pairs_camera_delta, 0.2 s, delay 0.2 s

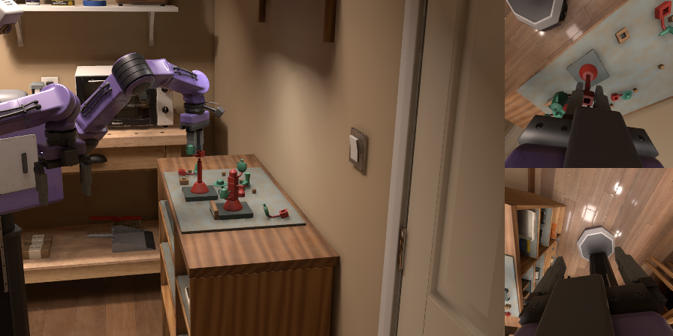R -428 60 1454, -2 96 29, -74 18 -64, 94. L -183 -58 2040, -1 96 28, 53 -23 82, 23. Camera 696, 2 -96 -29

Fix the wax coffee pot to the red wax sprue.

R: position x=+0 y=+0 z=+0 | L: position x=+0 y=+11 z=+4 grip=-10
